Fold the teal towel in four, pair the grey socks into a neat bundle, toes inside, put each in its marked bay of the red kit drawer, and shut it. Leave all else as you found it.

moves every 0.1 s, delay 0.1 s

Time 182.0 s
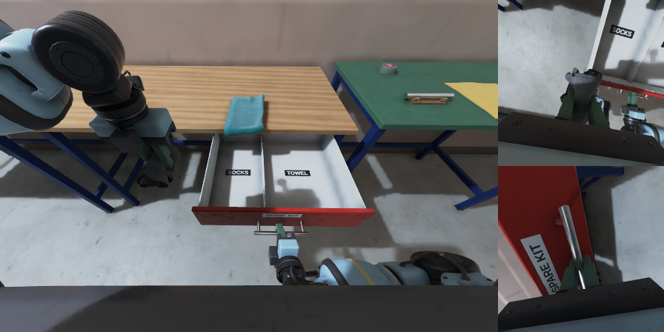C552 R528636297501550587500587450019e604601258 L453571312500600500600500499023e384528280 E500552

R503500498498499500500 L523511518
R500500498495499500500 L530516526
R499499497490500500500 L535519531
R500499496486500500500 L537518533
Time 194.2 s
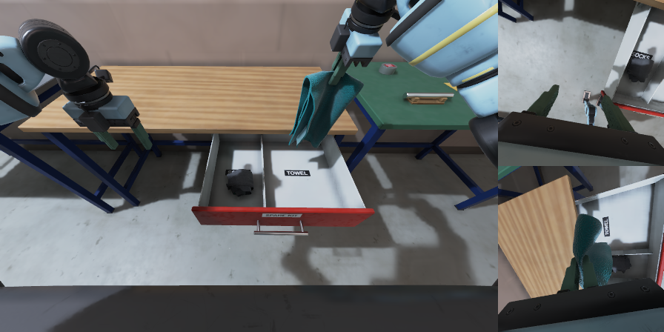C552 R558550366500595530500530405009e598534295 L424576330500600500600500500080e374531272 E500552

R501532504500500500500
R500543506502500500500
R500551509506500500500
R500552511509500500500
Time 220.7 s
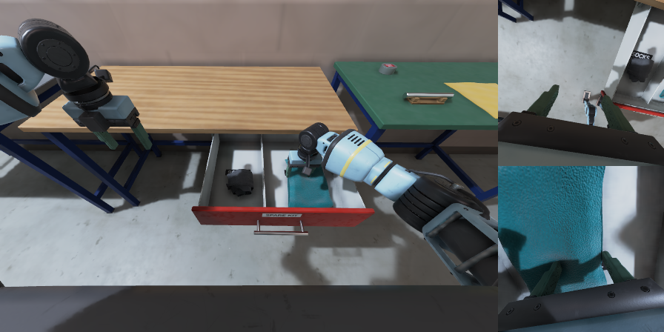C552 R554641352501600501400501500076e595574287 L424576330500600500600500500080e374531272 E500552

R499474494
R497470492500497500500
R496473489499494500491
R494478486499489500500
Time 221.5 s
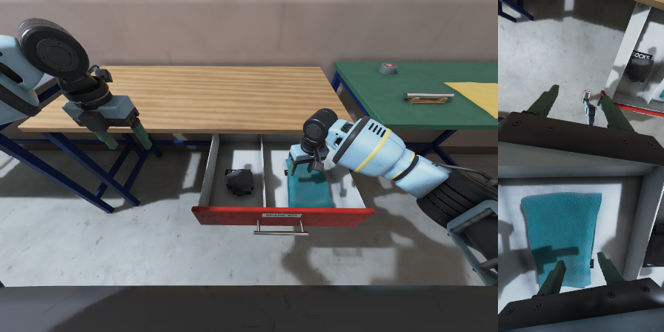C552 R550622342500600500403500475054e603568286 L424576330500600500600500500080e374531272 E500552

R491486482499482500493
R492486481499482500500e506492500
R492485481500482500493
R491485481500482500500
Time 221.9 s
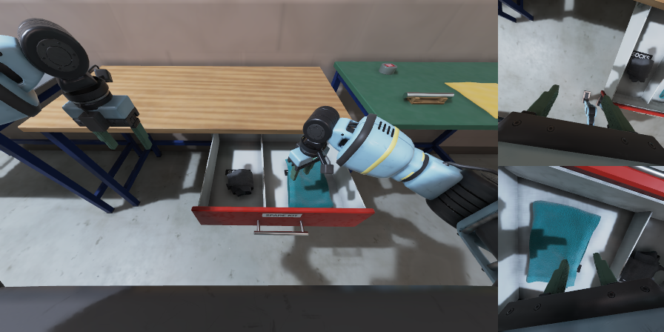C552 R546615333500600500415500447039e606565285 L424576330500600500600500500080e374531272 E500552

R491485482500482500493
R492486482500482500500
R491487481499482500494
R490490479499482500500
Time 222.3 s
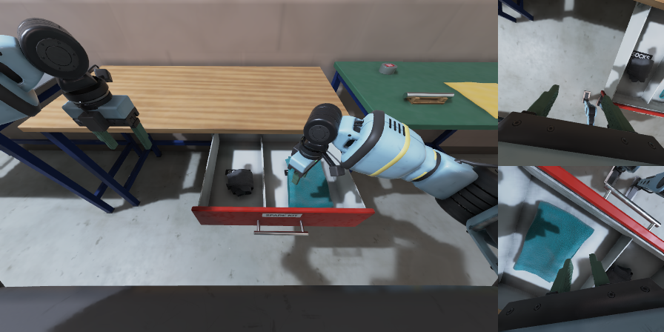C552 R542609326500600500430500428026e607563285 L424576330500600500600500500080e374531272 E500552

R490493477500482500494
R489497475500482500500
R489499475500483500480
R488500474500483500500
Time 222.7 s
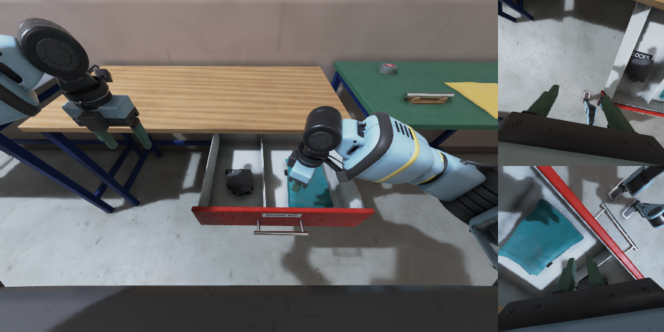C552 R537607314500600500455500411006e607564285 L424576330500600500600500500080e374531272 E500552

R489500474500482500500e497498502
R489500474499482500500
R489500474499482500500
R489500475500483500500
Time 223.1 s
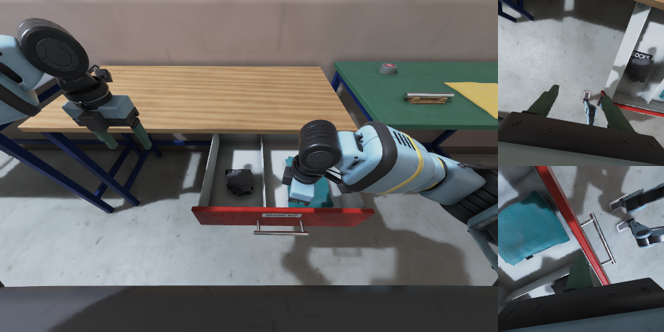C552 R532607305500600500478500403000e606564286 L424576330500600500600500500080e374531272 E500552

R490500477500485500500
R492500482500488500500
R495500489500492500500
R498500495
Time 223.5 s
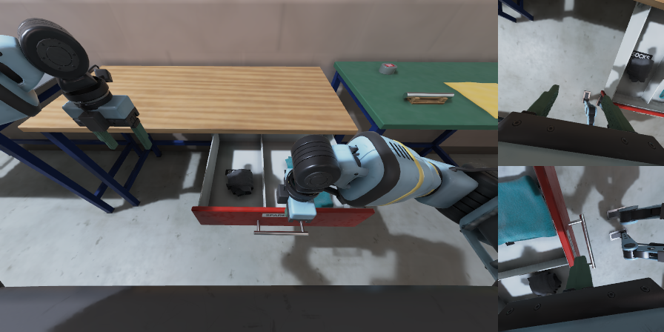C552 R528607296500600500498500400000e604565287 L424576330500600500600500500080e374531272 E500552

hold
hold
hold
R500505501
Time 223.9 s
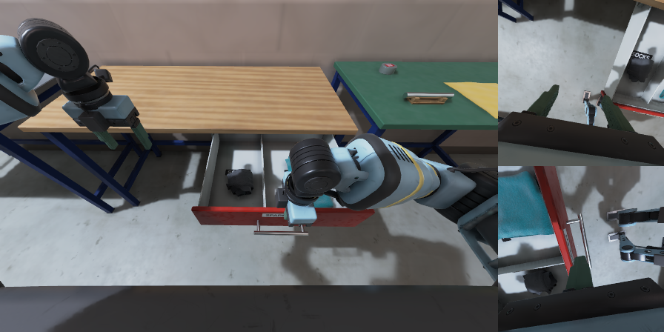C552 R528607295500600500500500400000e604565287 L424576330500600500600500500080e374531272 E500552

R500512502501500500500
R500521503503500500500
R500529504505500500500
R500532507506500500500
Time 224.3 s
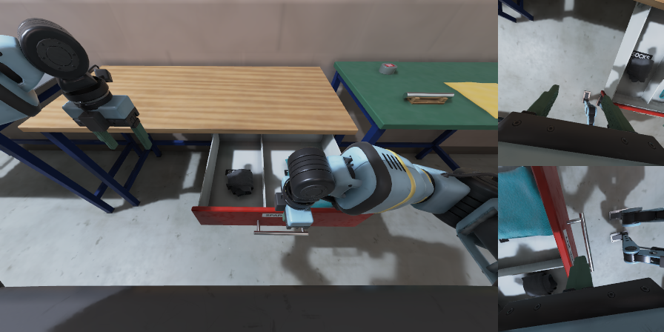C552 R528615296500600504500504400000e604569285 L424576330500600500600500500080e374531272 E500552

R500529511507500500500
R500521521509500500500
R499513532511500500500
R500511542512500500500e498497503
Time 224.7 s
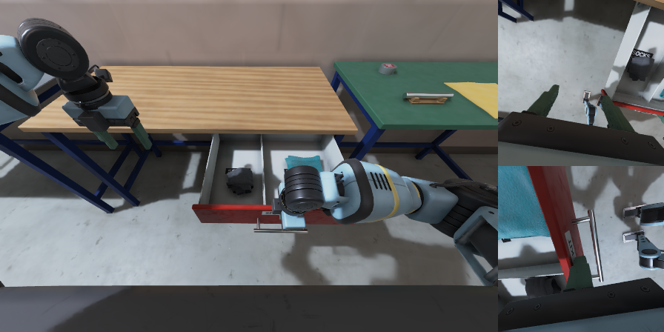C551 R528623305501598517500517402000e604572285 L424576330500600500600500500080e374531272 E500552

R500508549513500501500
R500502550514500501500
R500500548514500500500
R499500545515500500500
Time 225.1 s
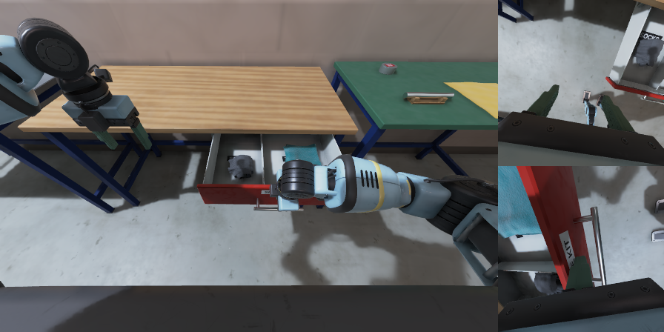C551 R528625327501592539500539408000e603570286 L424576330500600500600500500080e374531272 E500552

R499500544517500501500
R499499542518500501500e496501502
R498499541519500500500e495502502
R498499540520500500500e494504501
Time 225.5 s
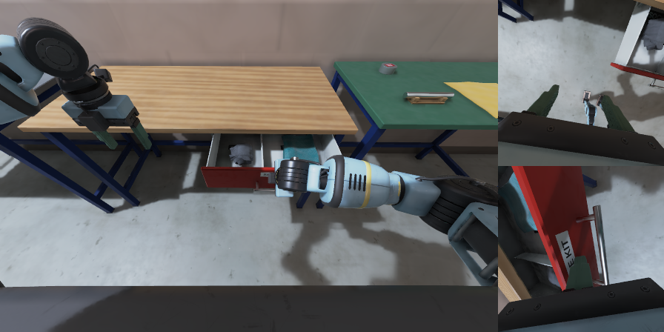C552 R529626342501581559500559419000e601571286 L424576330500600500600500500080e374531272 E500552

R498498540519500501500
R498498540519500501500
R498497540519500500500
R498497538517500500500
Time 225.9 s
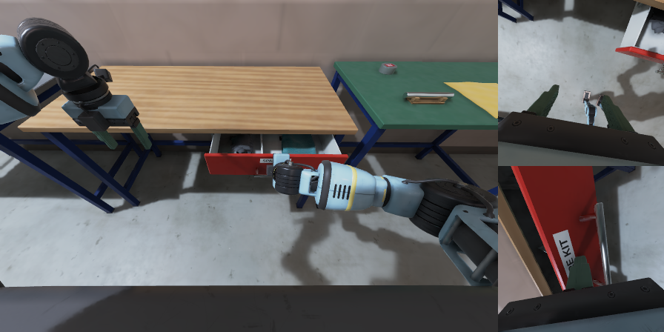C552 R529626359501561579500579439000e597575286 L424576330500600500600500500080e374531272 E500552

R498497537513500500500
R499497535508500500500e486498507
R499497533
R499498532
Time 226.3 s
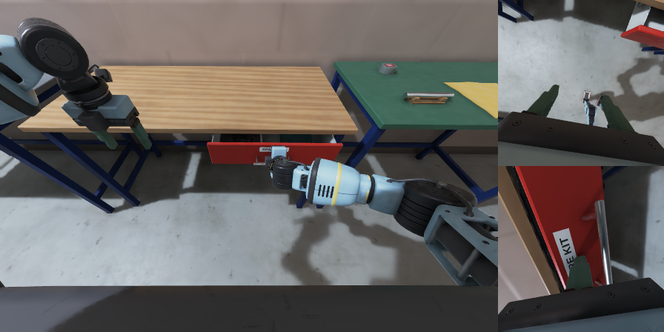C552 R529625374501550586500586450000e591576288 L424576330500600500600500500080e374531272 E500552

R499498531501499500500
R499499526
R499499522
R499499518
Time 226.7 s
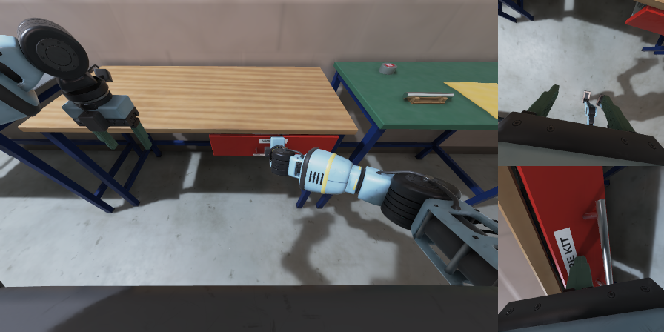C552 R529625385500550587500587450000e585575291 L424576330500600500600500500080e374531272 E500552

R499499515
R500501510
R500501511
hold
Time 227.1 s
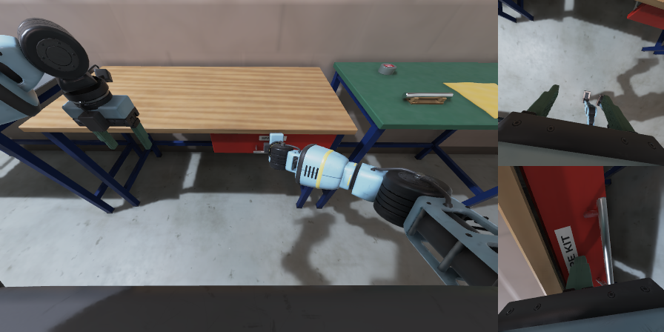C551 R528625389500550587500587450000e582574292 L424576330500600500600500500080e374531272 E500552

hold
R501501511
R501500509
R500499503
R500496493e509496499
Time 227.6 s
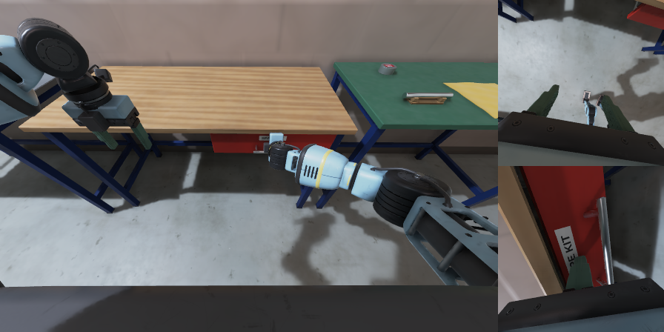C551 R528625388501550586500586450000e583574292 L424576330500600500600500500080e374531272 E500552

R500491476e519497496
R501490459500500500500e527500492
R502489452e529500490
R505487451498500500500
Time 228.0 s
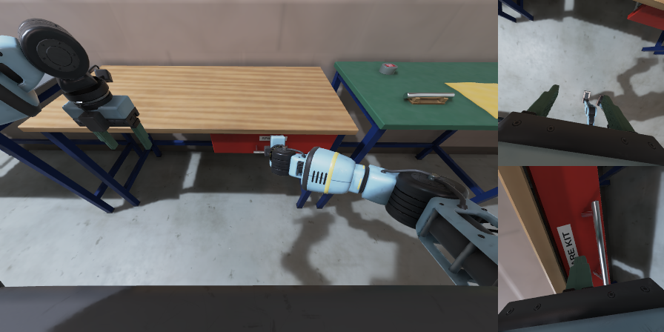C552 R528620373500549587500587451000e593573289 L424576330500600500600500500080e374531272 E500552

R511485453495500500500
R517484455493500500535
R523482457490500500500
R527481459488500499540
